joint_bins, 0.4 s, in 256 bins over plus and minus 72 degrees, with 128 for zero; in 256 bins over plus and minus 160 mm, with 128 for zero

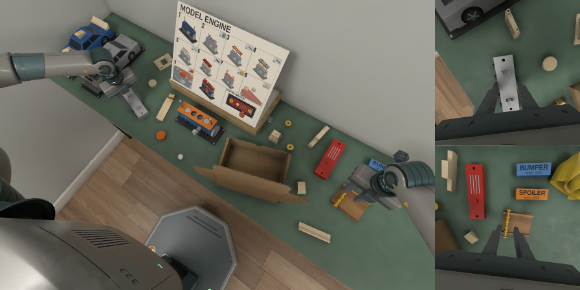R joints 76 65 -94 100 -99 74 50, 558 -445 915, 0 0 -100, -22 -97 0, 34. L joints 68 69 -94 103 -104 68 -77, 508 472 858, 0 0 -100, 92 -39 0, 47. Torso joints 808. Base. Camera 270 -159 1698, 27 23 -94, 50 -86 -7

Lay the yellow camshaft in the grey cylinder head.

126 127 127 126 127 125 127 67 131 129 129 131 129 132 129 74 128 128 128 128
